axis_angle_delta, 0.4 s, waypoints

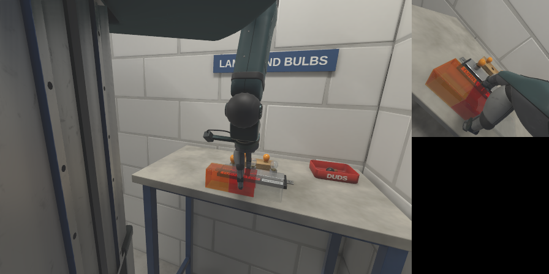R 240 289 922, 5 -3 -100, 49 87 0, 75, tips 15 2 124, 24 91 125, 6 92 125. Base. Camera 39 -190 1164, 17 96 -23, 99 -17 3

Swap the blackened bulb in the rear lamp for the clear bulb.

position: 0.0 0.0 0.0; rotation: 0.38 0.71 0.60 0.2; gripper: 5.8; thumb: 0.0 0.9 0.0; index: 0.0 -0.9 0.0; middle: 0.0 -0.9 0.0
base: 0.0 0.0 0.0
